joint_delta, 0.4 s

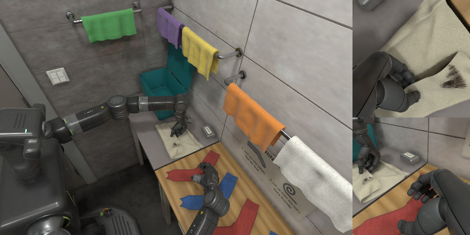R joints 69 41 -51 80 -77 59 -172, 589 -123 929, -24 64 -73, 89 45 11, 47, tips 15 16 124, 21 78 125, 4 78 125, -13 78 121, -28 80 109. L joints 95 13 -86 36 88 -94 24, 606 159 864, -66 0 -75, -75 0 66, 7, tips 15 -37 124, 21 -57 125, 4 -60 125, -12 -53 121, -27 -56 109. Torso joints 215. Base. Camera 310 -476 1755, 30 61 -73, 90 -44 0

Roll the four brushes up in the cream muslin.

R500500500500500500500501t500500500i500500500m500500500r500500500l500500500 L500500500500500500500499t500500500i500501500m500501500r500500500l500500500
